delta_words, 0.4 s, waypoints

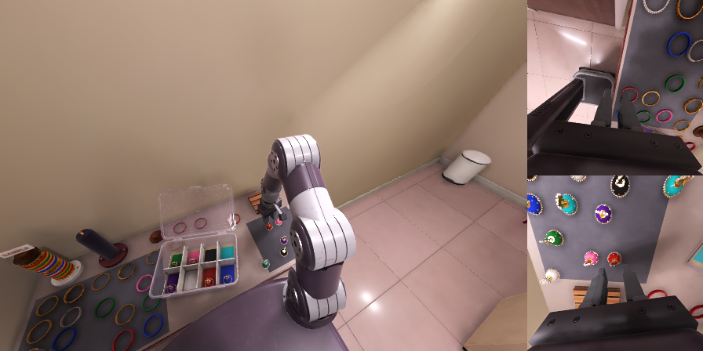R 25 690 431, -1 100 0, -75 -1 -66, 30. L -463 625 -43, 1 100 0, -44 1 90, 16. Base. Camera 1615, 0 70 72, 100 0 0

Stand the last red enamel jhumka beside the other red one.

R right 1 down 40 tipright 1 L right 0 B500500500
